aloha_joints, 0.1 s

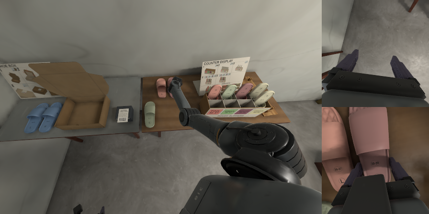R joints 35 11 42 47 31 -58 -27, 543 -615 767, 23 -23 -95, -71 -70 0, 81. L joints -29 7 0 133 31 -83 121, 326 328 867, 35 14 -93, -48 -82 -30, 94. Torso joints 470. Base. Head -49 60. Camera 204 -50 1586, 33 -37 -87, -75 -66 0
[-0.505, 0.119, -0.003, 2.322, 0.537, -1.450, 2.107, 1.00, 0.612, 0.196, 0.726, 0.827, 0.540, -1.007, -0.474, 0.86, 0.470, 0.000, 0.000, 0.000, -0.848, 1.051]

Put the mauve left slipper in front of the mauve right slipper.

[-0.505, 0.119, -0.003, 2.322, 0.537, -1.450, 2.107, 1.00, 0.612, 0.196, 0.726, 0.827, 0.540, -1.007, -0.474, 0.62, 0.470, 0.000, 0.000, 0.000, -0.847, 1.051]
